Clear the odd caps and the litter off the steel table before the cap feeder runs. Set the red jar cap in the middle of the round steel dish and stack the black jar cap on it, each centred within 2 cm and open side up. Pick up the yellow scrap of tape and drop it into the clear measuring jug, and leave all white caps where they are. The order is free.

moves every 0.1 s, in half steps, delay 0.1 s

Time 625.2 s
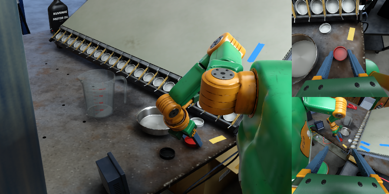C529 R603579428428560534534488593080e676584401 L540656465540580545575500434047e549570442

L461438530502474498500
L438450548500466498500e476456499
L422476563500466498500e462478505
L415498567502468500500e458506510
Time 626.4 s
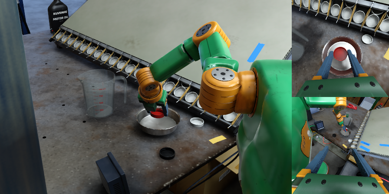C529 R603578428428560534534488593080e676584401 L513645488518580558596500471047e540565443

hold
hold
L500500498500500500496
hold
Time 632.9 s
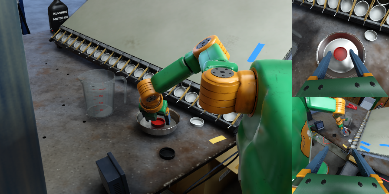C529 R603578428428560534534488593080e676584401 L514654488518580557596500471060e541573444

L502452456494506500500
L507464430494510500500
L511486414494510502500
L514506405494508500500
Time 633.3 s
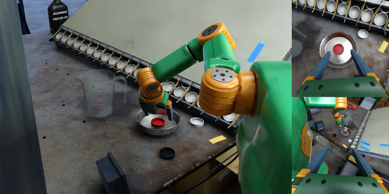C529 R603578428428560534534488593080e676584401 L514643479518582554594501467068e543565443

L514514401492508500500
L512516403492508500500e490512504
L511514416494506500500
L509512432494506500500
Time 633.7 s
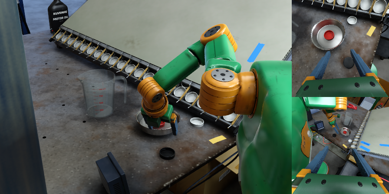C529 R603578428428560534534488593080e676584401 L516645459520584550592501462068e544566443

L506510454
L503506472
hold
L500502492
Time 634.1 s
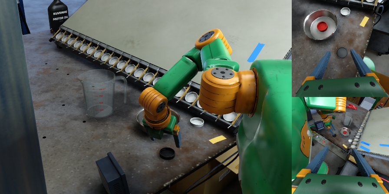C529 R603578428428560534534488593080e676584401 L518646449521585548591501459068e541570444

L500500496
hold
L500500498
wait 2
L500508500
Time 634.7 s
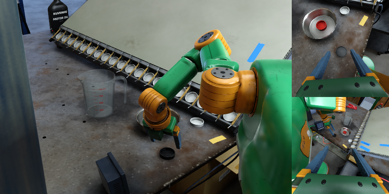C529 R603578428428560534534488593080e676584401 L518646448521586547591500459068e541570444

L502516502500502500500e508518500
L506530506e514532497
L508540508e516534497
L508540508
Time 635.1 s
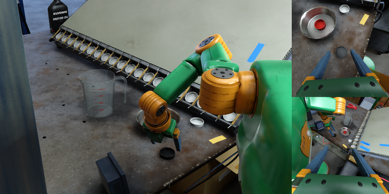C529 R603579428428560534534488593080e676584401 L518650449522586547591500458068e542574443

L504530506
L502522504
L500514502
L500508500
